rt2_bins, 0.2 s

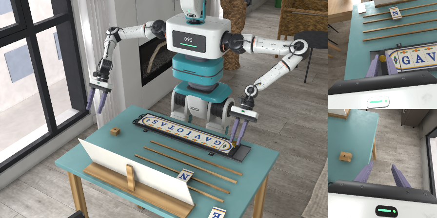R 517 -401 79, 56 -1 -83, 0 -100 1, 70. L 388 394 66, 64 -1 -77, -1 -100 0, 25. Base. Camera 1783 928 1168, -71 -48 -52, -54 84 -4

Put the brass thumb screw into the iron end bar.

0 128 128 128 128 128 128 115 125 128 126 128 128 128 222 128 128 128
